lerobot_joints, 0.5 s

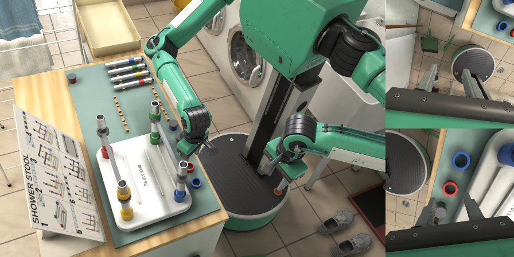R joints 54 5 -78 89 -126 96 152, 490 97 925, 0 0 -100, 96 29 0, 52. L joints 85 81 -90 132 86 -87 48, 404 368 1102, 0 0 -100, -5 -100 1, 50. Torso joints 780. Base. Camera 921 592 1906, -41 -48 -78, -82 56 8
{"right_j1.pos": 53.9, "right_j2.pos": 4.6, "right_j3.pos": -78.1, "right_j4.pos": 88.7, "right_j5.pos": -126.5, "right_j6.pos": 96.3, "right_j7.pos": 151.6, "right_grip.pos": 48, "left_j1.pos": 85.1, "left_j2.pos": 80.8, "left_j3.pos": -89.9, "left_j4.pos": 131.9, "left_j5.pos": 86.4, "left_j6.pos": -86.9, "left_j7.pos": 48.5, "left_grip.pos": 45, "t1.pos": 779.6, "forward.pos": 0.0, "left.pos": 0.0, "turn_left.pos": 0.0}

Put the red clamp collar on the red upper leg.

{"right_j1.pos": 51.6, "right_j2.pos": 4.4, "right_j3.pos": -79.8, "right_j4.pos": 85.2, "right_j5.pos": -128.8, "right_j6.pos": 91.9, "right_j7.pos": 149.8, "right_grip.pos": 48, "left_j1.pos": 85.1, "left_j2.pos": 80.8, "left_j3.pos": -89.9, "left_j4.pos": 131.9, "left_j5.pos": 86.4, "left_j6.pos": -86.9, "left_j7.pos": 48.5, "left_grip.pos": 45, "t1.pos": 779.5, "forward.pos": 0.0, "left.pos": 0.0, "turn_left.pos": 0.0}
